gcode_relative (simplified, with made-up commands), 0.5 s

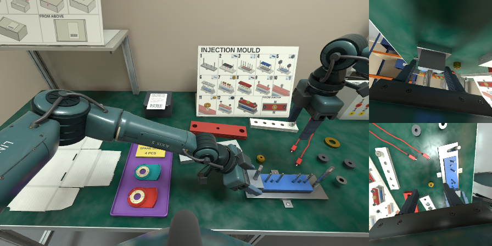R 468 -324 182, -1 0 -100, -100 0 1, 62. L 377 -203 54, -1 -74 -67, 100 -3 1, 70. Base. Head 0 43. Camera 112 0 526, 73 0 -68, 0 -100 0

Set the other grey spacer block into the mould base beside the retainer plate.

T1 G91 G1 X-48.6 Y-75.1 Z-24.9 A0.0 B-0.1 C-1.8 S75.6
T2 G91 G1 X0.4 Y-0.5 Z60.1
